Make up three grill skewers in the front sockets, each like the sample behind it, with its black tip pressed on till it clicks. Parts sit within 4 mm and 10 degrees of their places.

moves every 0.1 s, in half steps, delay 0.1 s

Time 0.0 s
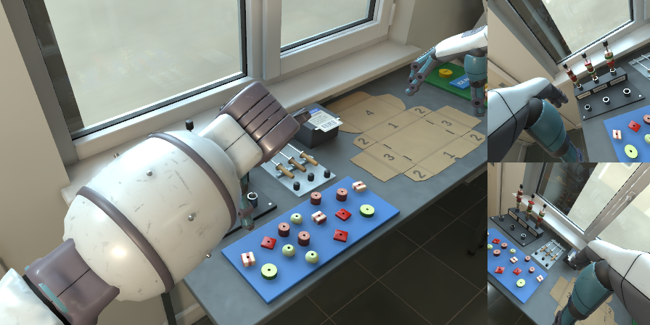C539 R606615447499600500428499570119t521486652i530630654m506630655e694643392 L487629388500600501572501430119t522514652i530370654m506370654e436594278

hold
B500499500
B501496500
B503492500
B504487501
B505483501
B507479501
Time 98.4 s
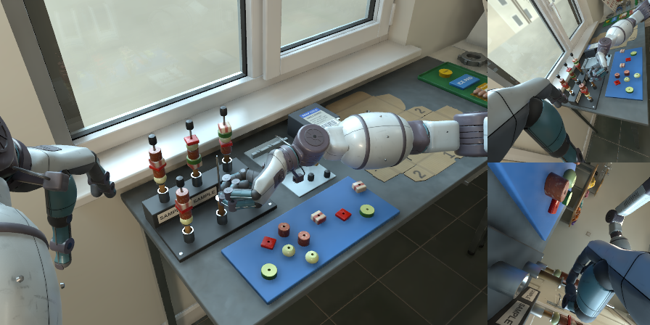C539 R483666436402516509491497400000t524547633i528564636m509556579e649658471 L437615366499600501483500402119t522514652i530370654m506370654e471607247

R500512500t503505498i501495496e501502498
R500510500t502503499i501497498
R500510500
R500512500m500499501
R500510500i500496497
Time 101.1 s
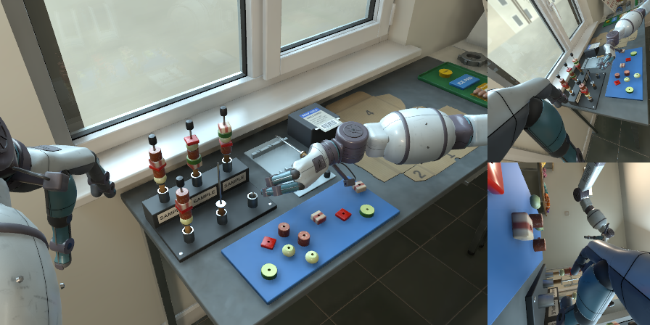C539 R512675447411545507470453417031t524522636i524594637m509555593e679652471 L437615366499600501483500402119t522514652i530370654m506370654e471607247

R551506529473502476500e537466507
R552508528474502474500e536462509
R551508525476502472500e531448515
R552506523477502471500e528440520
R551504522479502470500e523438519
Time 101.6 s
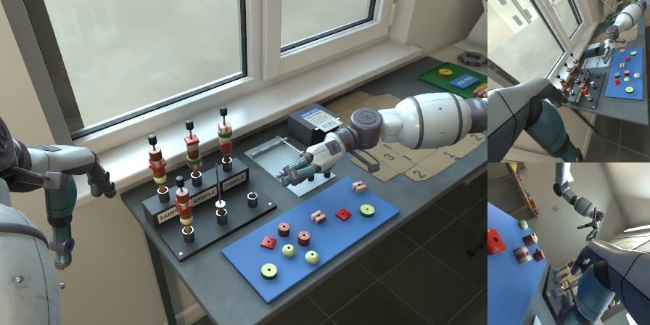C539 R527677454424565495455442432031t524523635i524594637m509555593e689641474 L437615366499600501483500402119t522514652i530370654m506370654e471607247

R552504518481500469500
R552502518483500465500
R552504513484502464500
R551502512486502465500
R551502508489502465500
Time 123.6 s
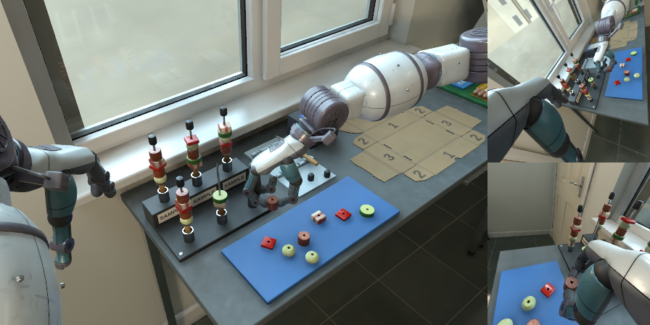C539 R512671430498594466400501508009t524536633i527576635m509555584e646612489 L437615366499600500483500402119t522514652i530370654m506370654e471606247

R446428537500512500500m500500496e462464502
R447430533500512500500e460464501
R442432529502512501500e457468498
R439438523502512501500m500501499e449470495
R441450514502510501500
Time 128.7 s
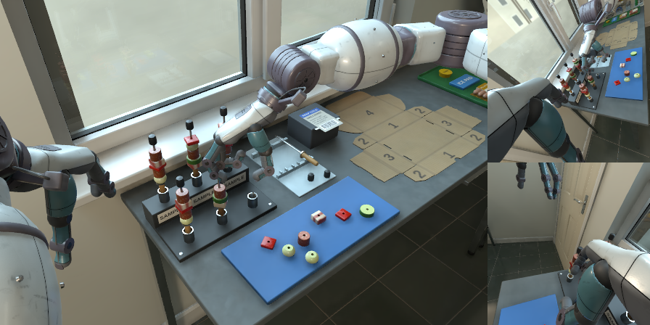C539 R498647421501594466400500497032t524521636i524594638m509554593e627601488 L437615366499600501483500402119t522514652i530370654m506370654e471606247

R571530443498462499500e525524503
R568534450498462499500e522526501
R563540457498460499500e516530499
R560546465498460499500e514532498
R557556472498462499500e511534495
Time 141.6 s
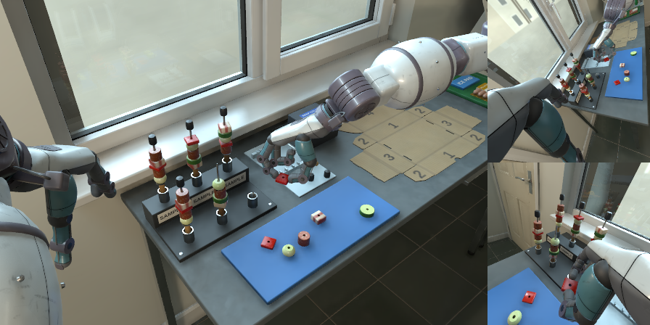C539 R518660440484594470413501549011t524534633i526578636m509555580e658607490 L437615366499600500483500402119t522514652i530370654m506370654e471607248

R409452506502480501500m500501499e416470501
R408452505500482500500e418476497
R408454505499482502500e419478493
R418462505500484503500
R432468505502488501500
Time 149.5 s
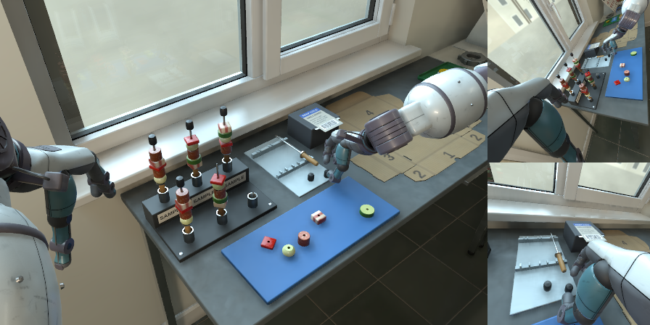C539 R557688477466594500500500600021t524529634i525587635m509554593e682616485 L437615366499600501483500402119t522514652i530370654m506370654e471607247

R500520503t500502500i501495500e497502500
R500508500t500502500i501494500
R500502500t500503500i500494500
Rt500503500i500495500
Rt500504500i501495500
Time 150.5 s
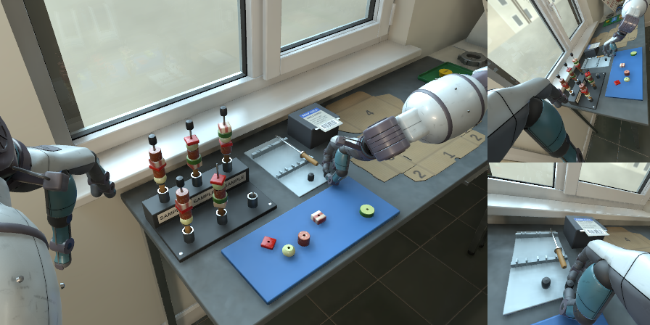C539 R557693478466594500500500600005t524537634i527572636m509554593e682617485 L437615366499600501483500402119t522514652i530370654m506370654e471607248

R500452500500490500500t503522487i505479485m500499496
R494432498500478500500t503524487i504477484m500500496
R484420495500468500500t503526487i504475484m500500496e527454500
R460428483500464500500t504526487m500500496
R438442473500462500500m500500496
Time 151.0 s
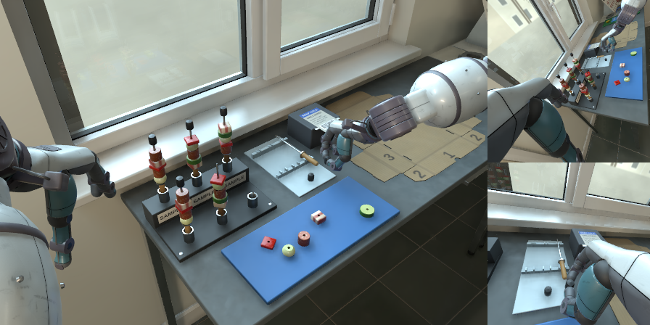C539 R554676477466594494481500598003t523539633i528571636m509554587e686609485 L438614366499600501483500402119t522514652i530370654m506370654e471606247

R424454465500462500500t505526486m500500496
R418456463499464502500e447488516
R418460460497464500500i505475482m500500496e441484517
R419458461499462502500
R418458460499462502500
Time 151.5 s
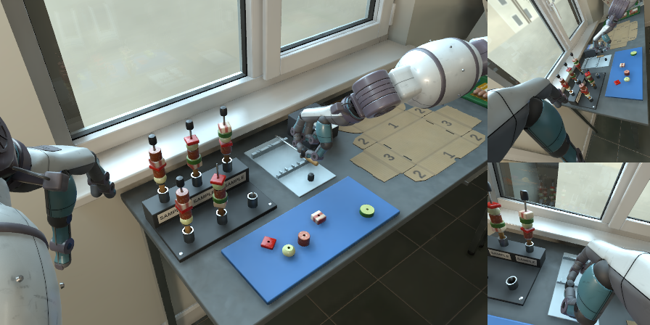C539 R535665467471594483452500588003t523539633i528571636m509554582e675606488 L437615366499600500483500402119t522514652i530370654m506370654e471607248

R416462459500462500500m500502498
R416464459500462500500e427486509
R416464459499464502500e422480505
R416464459499464502500e422484503
R416466456499464502500e417486499
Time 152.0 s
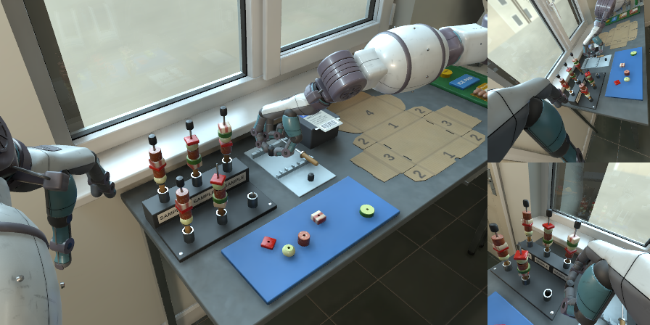C539 R513654456479594474424501565004t523539633i527571636m509556579e654603491 L437615366499600500483500402119t522514652i530370654m506370654e471607248

R416468456499464502500e416484496
R416468459499464502500
R425470463499468502500
R437476467499472502500
R455484477499480502500
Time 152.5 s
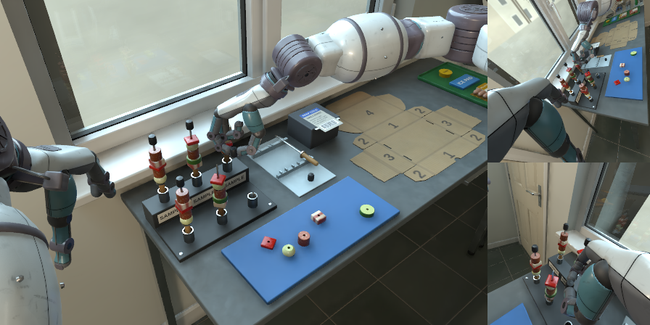C539 R491645444488594468407501536004t523539633i527571636m509556579e631599489 L437615366499600500483500402119t522514652i530370654m506370654e471607248

R472490487500488500500
R489496495
hold
R500500500500500503500
R500500500
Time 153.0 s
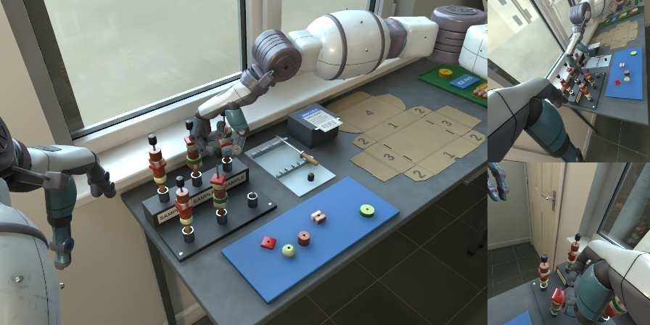C539 R484643441492594467403501526004t523539633i527571636m509556579e623599488 L437615366499600500483500402119t522514652i530370654m506370654e471607247

hold
hold
hold
R501500496
R499502492
R497502488
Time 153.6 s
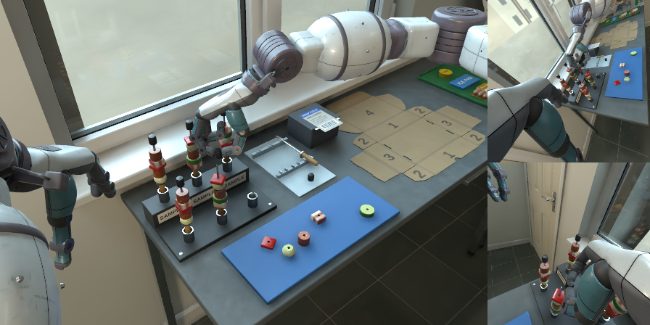C539 R484643440491594467403500526004t523539633i527571636m509556579e624599488 L437615366499600501483500402119t522514652i530370654m506370654e471607247

R497502488e491492499
R498502489
R497504490
R497504490
R499508494
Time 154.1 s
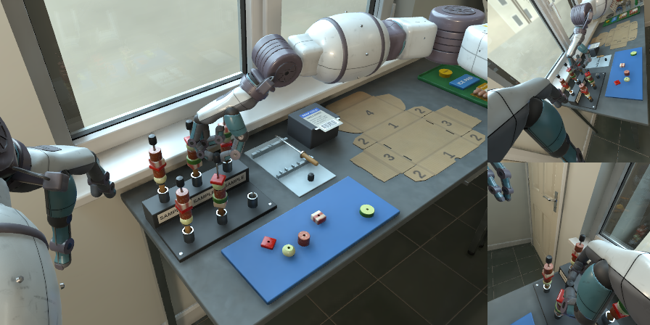C539 R483644437491594467403500526004t523539633i527571636m509556579e622598487 L437615366499600500483500402119t522514652i530370654m506370654e471607248

R500510497
R500512500
R500510500
R499510502
R499512502
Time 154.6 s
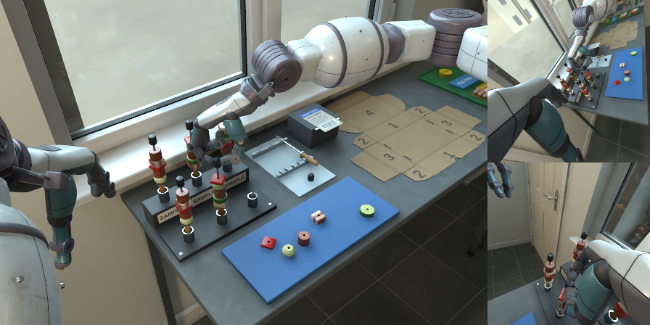C539 R483646436491594467403500526004t523539633i527571636m509556579e622600487 L437615366499600501483500402119t522514652i530370654m506370654e471607248

hold
hold
hold
R500500500
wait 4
R500504500t506526486
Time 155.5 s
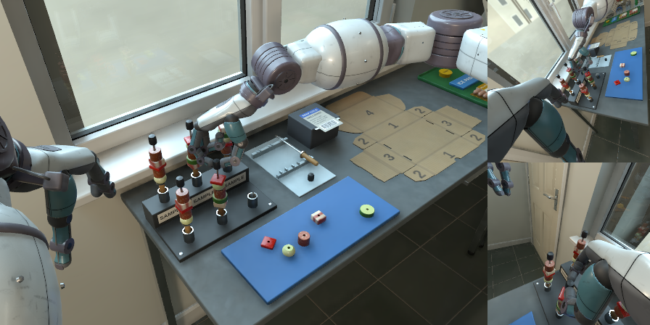C539 R483647437491594467403500526004t524539633i527571636m509556579e622601487 L437615366499600501483500402119t522514652i530370654m506370654e471607248

R500508500
R500512500
R500518500
R500520500
R500522500500500497500
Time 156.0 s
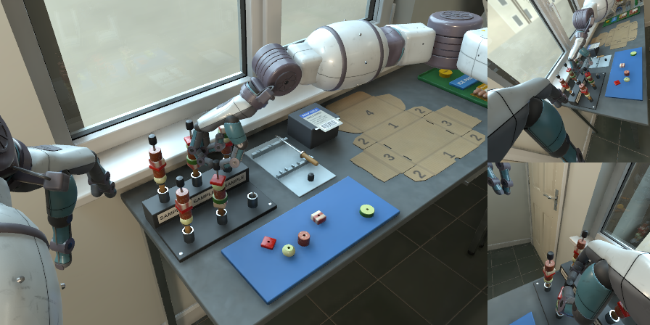C539 R483648436490594467403499526004t528539633i527570635m509556579e622601487 L438615366499600501483500402119t522514652i530370654m506370654e471607248

R500522500
Rt500526486i505476485
hold
hold
R500526500
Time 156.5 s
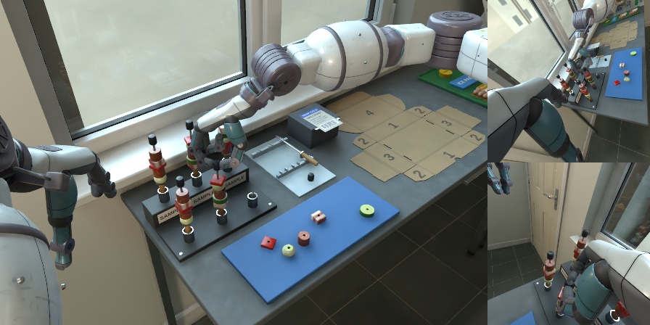C539 R483648436491594467403500526004t528539633i527570635m509556579e621602487 L438615366499600501483500402119t522514652i530370654m506370654e471607247

R500530500
hold
hold
hold
R502514501t500523489i504479488
R502504501t500519491i504482490m500500499
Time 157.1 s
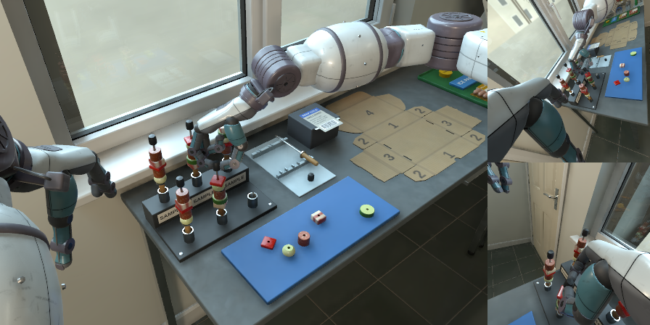C539 R483649436491594467403500526003t527539633i527570634m509556579e621602487 L438614366499600501483500402119t522514652i530370654m506370654e471607248

R500498500t499515493i502486493
R498492499t499511495i502489495
R500492497t500509496i502491496
Rt500505498i501495498
Rt500503499i500496499
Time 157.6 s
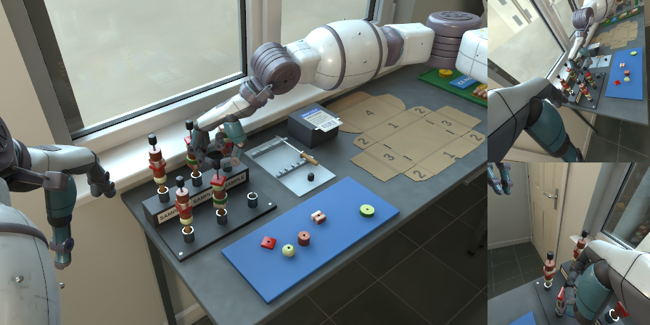C539 R483648436492594467403500526004t525539633i527570635m509556578e621601487 L437615366499600501483500402119t522514652i530370654m506370654e471607248

Rm500500501
Ri501496498m500500502
Rm500499503
hold
hold
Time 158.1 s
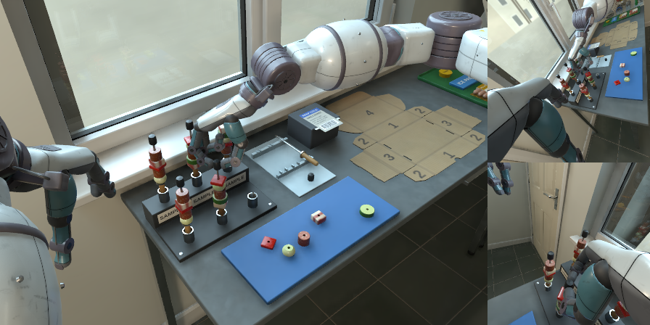C539 R483648436492594467403500526004t525538634i527571636m509555580e621601487 L437615366499600501483500402119t522514652i530370654m506370654e471607248

R500502500t501503498i500497498m500500501
R500506500m500500501
R500510500
R500500500
Rt501504499
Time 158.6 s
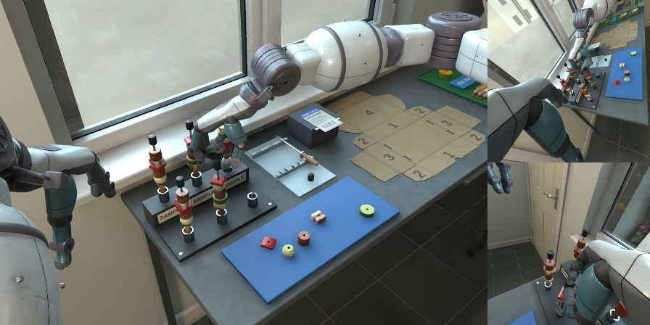C539 R483648436491594467403500526005t525538633i527571635m509555581e621602487 L437615366499600501483500402119t522514652i530370654m506370654e471607248

hold
hold
Rm500500499
hold
hold
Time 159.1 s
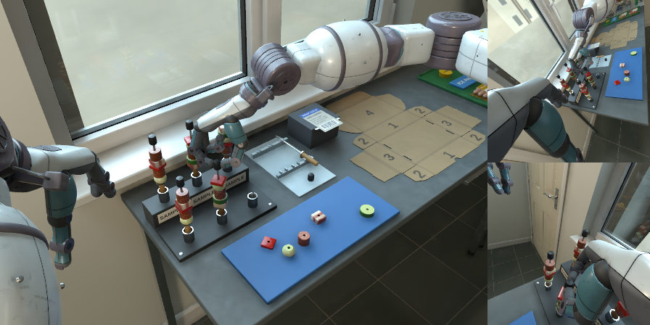C539 R483648436492594467403500526005t526538633i527571635m509555581e621602487 L437615366499600501483500402119t522514652i530370654m506370654e471607248

Rt500502500i500498500
Rt500499500i500499500m500500501
Ri500501500
hold
Rt500499500i500502500
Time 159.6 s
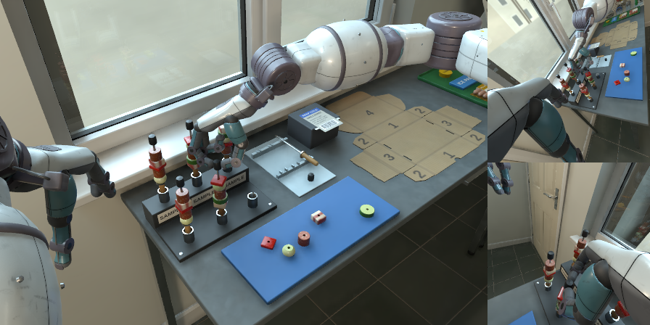C539 R483648436492594467403500526006t526537633i527572635m509555581e621602487 L437615366499600501483500402119t522514652i530370654m506370654e471607248

Rt500498500
Rt500494500i499506499m500500501
Ri499509500m500499506
Rt499499500i499507500m500500507
Rt499502500m500500507
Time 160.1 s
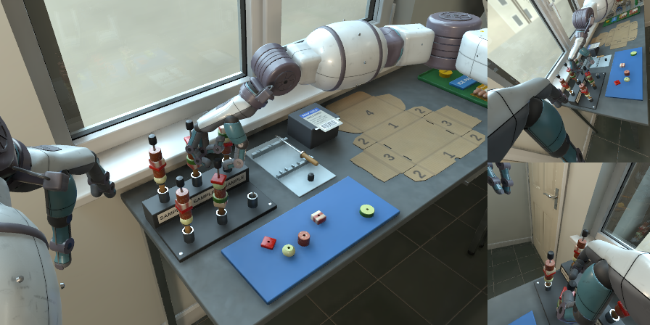C539 R483648436492594467403500526016t525531633i526580635m509554585e621602487 L437615366499600501483500402119t522514652i530370654m506370654e471607248

Rt499503500m500500505
Rm500500504
hold
Rt500501500
hold
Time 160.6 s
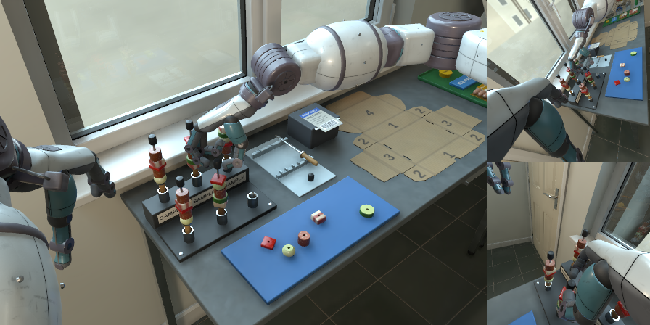C539 R483648436492594467403500526014t524534633i526581635m509555592e621602487 L437615366499600501483500402119t522514652i530370654m506370654e471607248

R499496502
hold
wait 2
Rt499502500i500498500
R501500498502500501500t500505500i501495500
hold
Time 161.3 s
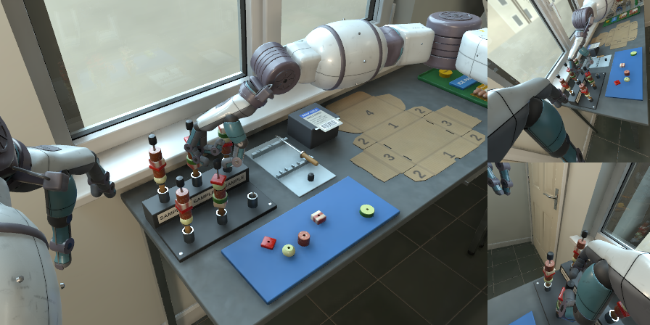C539 R483648437492594467403500526013t524535633i526581635m509555593e621602487 L437615366499600501483500402119t522514652i530370654m506370654e471607248

Rt500503500i500495500
Ri500495500
Rt500501500i501495500
Rt501502498i501496498
Rt501513494i502488493m500500497
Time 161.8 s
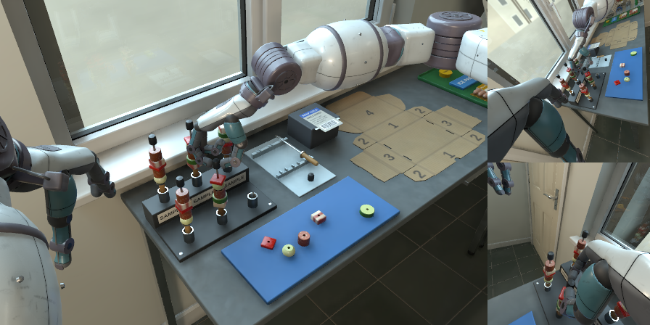C539 R483648436491594467403500526005t524539633i527574636m509555593e621602487 L437615366499600501483500402119t522514652i530370654m506370654e471607248

Rt503522488i504481487m500499496
Rt503524487i505479486m500500496
Rt503525487i505476486m500500496
Rm500500496
Ri505476485m500500496
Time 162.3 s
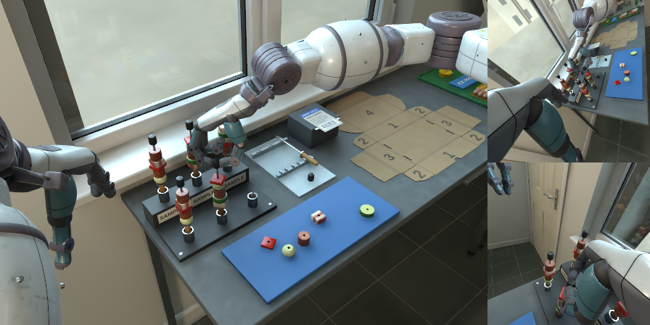C539 R483648436491594467403500526002t524541632i527573635m509554588e621602487 L437615366499600501483500402119t522514652i530370654m506370654e471607248

Rt504525486m500500496
hold
Rm500500496
hold
hold
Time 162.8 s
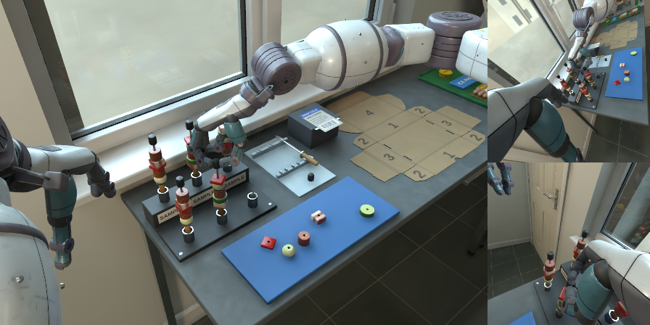C539 R483648436491594467403500526002t524541632i527572636m509554582e621602487 L437615366499600501483500402119t522514652i530370654m506370654e471607248

R500502500m500501498
R500506500
R500512500
R500516500
R500520500
R500524500
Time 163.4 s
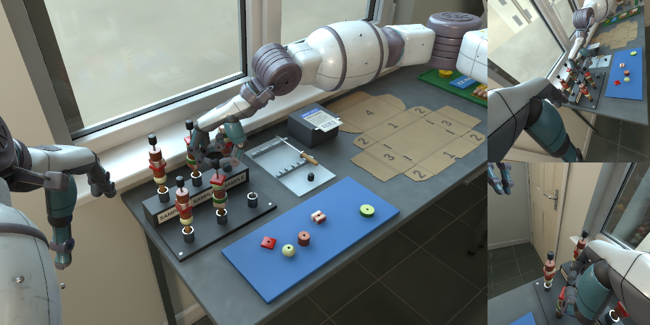C539 R483648436491594468403499526003t524541632i528572635m509556578e622602487 L438615366499600501483500402119t522514652i530370654m506370654e471607248

hold
hold
hold
R502528501
R502532501
hold
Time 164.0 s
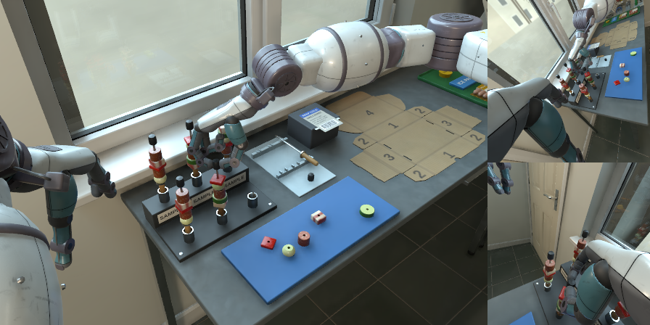C539 R483648436490594468403499526003t524541632i528572635m509556578e622603487 L438615366499600501483500402119t522514652i530370654m506370654e471607248

hold
hold
R499518502t503522490i504479488
R500508500t502518492i503482490m500501499
R500500500t502514494i502486492
R500494500t502511496i502489495
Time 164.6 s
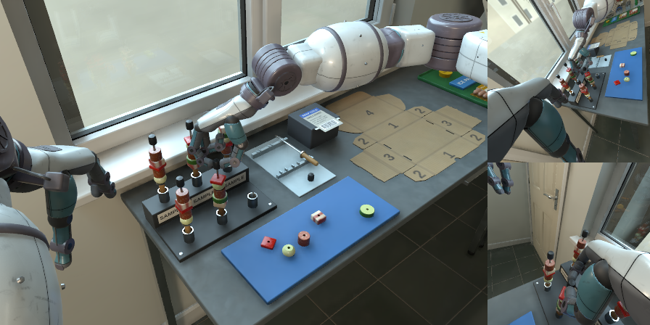C539 R483648436491594468403500526003t524540632i527572635m509556578e622603487 L437615366499600500483500402119t522514652i530370654m506370654e471607248

R500494500t502510496i502491495
Rt501509497m500500501
Rt501508497i501492496
Rt501507497i501493496
hold
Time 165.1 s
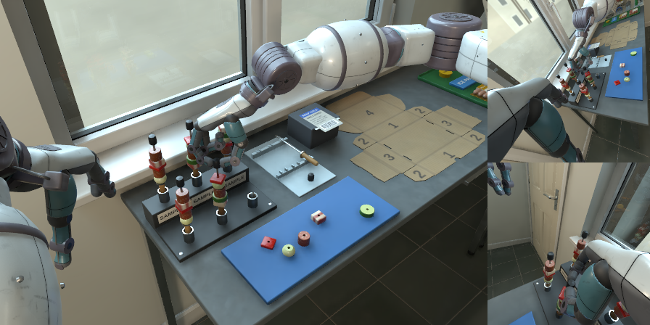C539 R483647436491594468403500526004t524540633i527572635m509556578e622602487 L437615366499600501483500402119t522514652i530370654m506370654e471607248

Ri501494497
Rt501506498
hold
R500498500500502500500
R500498500500512500500
R502500501500524500500e502492501
R503502500500530500500
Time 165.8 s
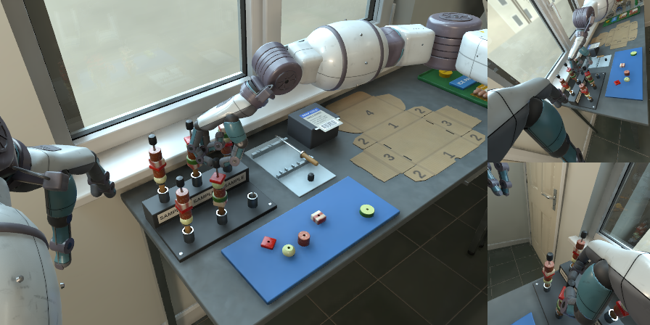C539 R483647437490594468404500529004t524540633i527572635m509556578e622602487 L437615366499600501483500402119t522514652i530370654m506370654e471607248

R502500497500532500500
R502500497500534500500
R501500498500534500500
R501500498501532498500e484496495
R501500498503532500500
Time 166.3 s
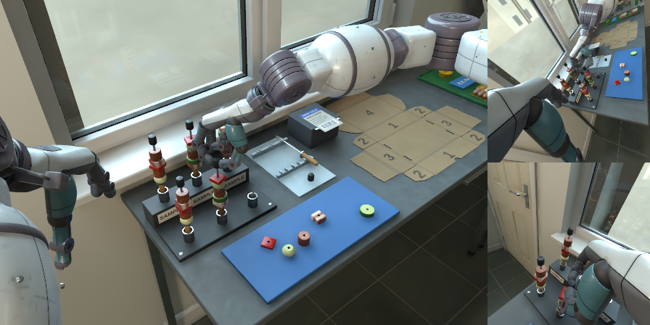C539 R483647436480594471418500557004t524540633i527572635m509556578e620602487 L437615366499600500483500402119t522514652i530370654m506370654e471607248

R501498498502532501500
R501500498500528500500
R500500500501516498500
hold
hold
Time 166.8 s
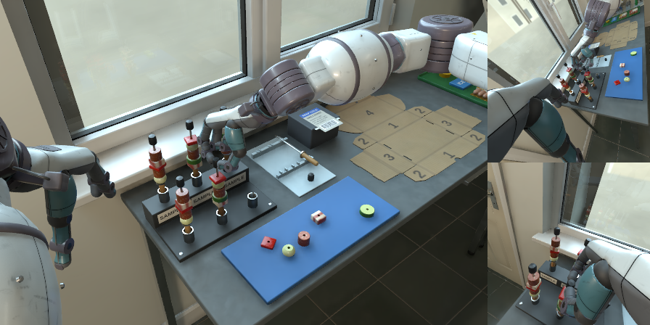C539 R483647437474594478435500576004t524540633i527572635m509556578e616603485 L437615366499600500483500402119t522514652i530370654m506370654e471607247

hold
R501502498t501505498i501496498e503496502
R501504498t500502499i500499499e503496502
Rt500499500i500501500e502500501
hold
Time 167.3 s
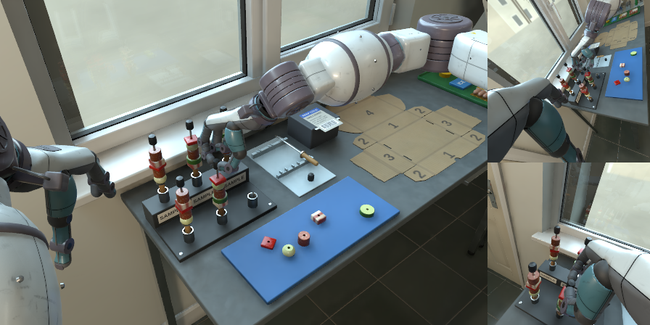C539 R483648436474594478435500576005t524539633i527573635m509556578e616602485 L437615366499600500483500402119t522514652i530370654m506370654e471607247

Rt500499500
Rt500499500i500501500
R500498500t500497500i499503500
R500494500t501494500i499508499m500499504
R502484501t500496500m500499507
R506480505500498500500t500499500i499504500m500500507
R518494516500488497500t500502500m500500507
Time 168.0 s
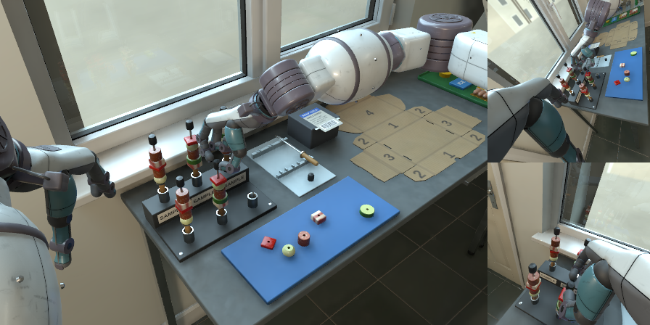C539 R483646437474594478435500576014t524533633i526581635m509555582e616602485 L437615366499600501483500402119t522514652i530370654m506370654e471607247

R534514527501478496500m500499506e553494516
R549524538501470496500i500499500m500499506e575496520
R558528542500466493500e579498517
R559530545500464493500e578502515
R558532547500464493500e573502511
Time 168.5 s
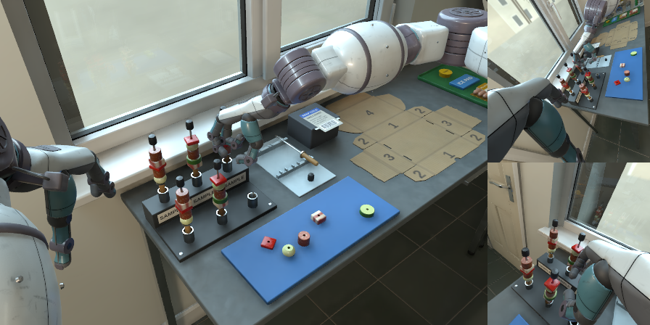C539 R494649444483595475420502560012t524535633i526581635m509554592e630600489 L437615366499600501483501402119t522514652i530370654m506370654e471607247

R555532547500464493500e564502507
R552530548500464493500e558502505
R551532549500464493500e548504502
R548532552500462493500e539506501
R543532553500462493500e527508500
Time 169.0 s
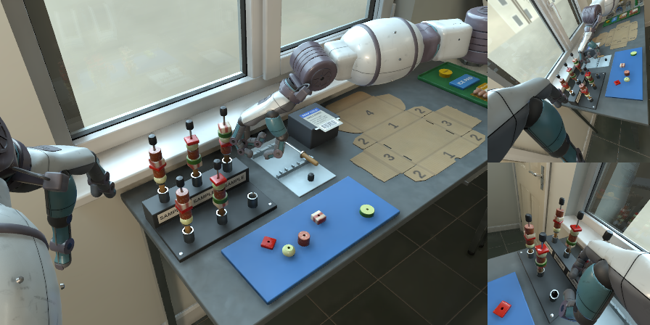C539 R511659458500596473404507527012t524535633i526581635m509555593e649601491 L437615366499600501483500402119t522514652i530370654m506370654e471607247

R540534554500464493500e520510500
R538536557501464491500
R535536560501464491500
R533536561501464491500
R533538561503462492500
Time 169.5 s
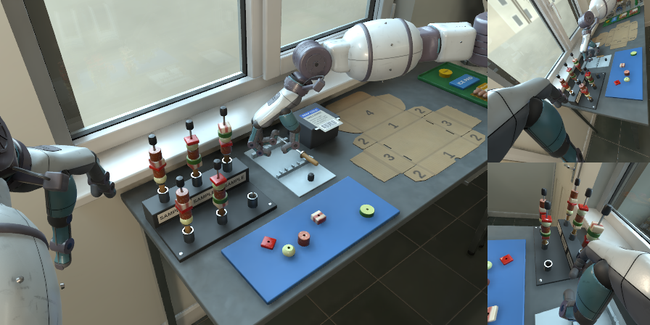C539 R521667472514596476401513496012t524535633i526581635m509555593e652604491 L437615366499600501483500402119t522514652i530370654m506370654e471607248

R531536562502462494500
R530536561500464493500e477510498
R531536559501464491500e472506497
R529534558503464492500e470508498
R529532553503468492500
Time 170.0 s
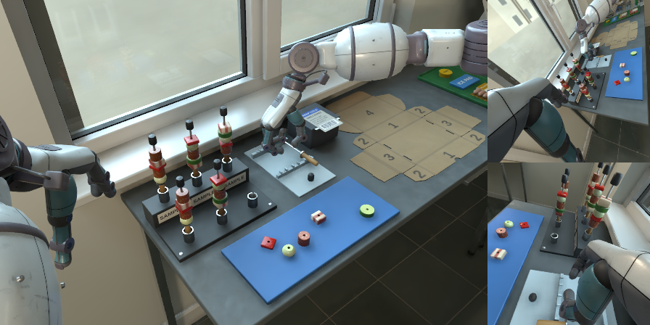C539 R531677489527595484409519463012t524535633i526581635m509555593e648608490 L437615366499600501483500402119t522514652i530370654m506370654e471607247

R523528544502474494500
R517518532504480495500
R510512520502488497500
R504504508501494498500
hold
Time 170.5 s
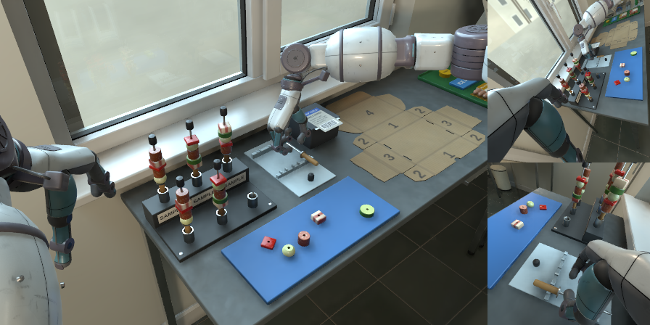C539 R537683499533594492420524444012t524535633i526581635m509555593e642611489 L437615366499600500483500402119t522514652i530370654m506370654e471607248

R500500500
hold
hold
hold
R504516505t500502500i500497500
R509532509t500504500i500495500
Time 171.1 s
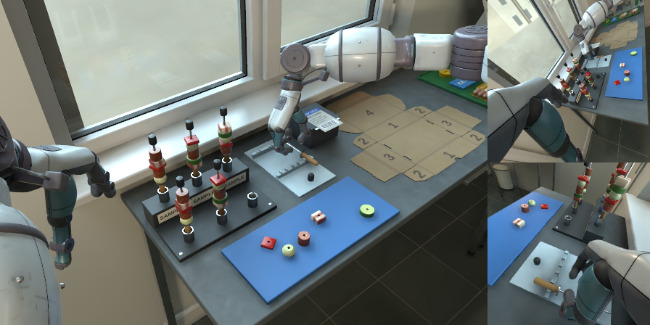C539 R537684500534594493421524444012t524535633i526581635m509555593e642611489 L437615366499600501483500402119t522514652i530370654m506370654e471607248

R510536510i501495500
R507526507t500503500i501495500
R503516502t500502500i501495500
Rt500502500i500495500
Rt500503500i500495500
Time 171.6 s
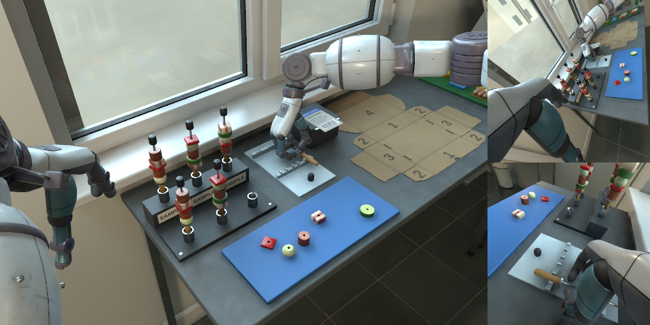C539 R539691502534594493421524444003t524540633i527572635m509555593e642615489 L437615366499600500483500402119t522514652i530370654m506370654e471607248

Rt500504500i500495500
Rt500504500i501495500
Rt500504500
Rt500504500i500498500
Rt500501499i500498499
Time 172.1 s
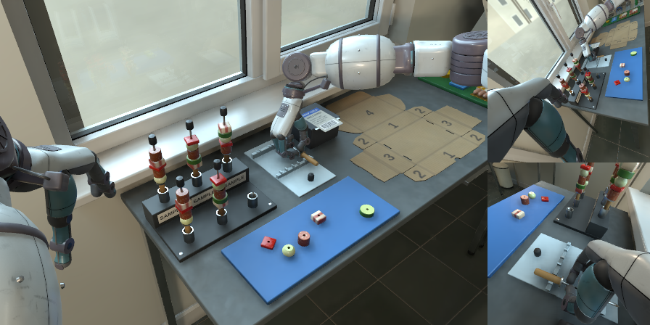C539 R539691502534594493421524444000t524544634i528566636m509555593e642614489 L437615366499600501483500402119t522514652i530370654m506370654e471607248

Rt501504497i501495497m500500497
R500500500t501507496i501493495m500499496
R500496500i501493496m500500496e499490502
R500490500t501508497i501493497m500500496
R497476498t501506498m500500496
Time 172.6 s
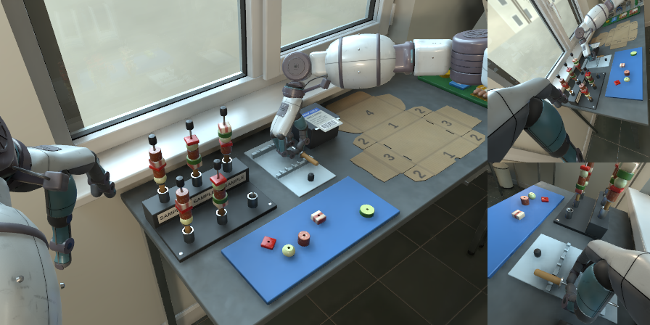C539 R539690502534594493421524444000t524546632i528564634m509554588e642614489 L437615366499600501483500402119t522514652i530370654m506370654e471607248

R493466493t501507497m500500496
R489468485503494510500t501508496i502493496m500500496
R489478477504488518500m500500496
R488482472505484524500
R485482469507482527500m500501497
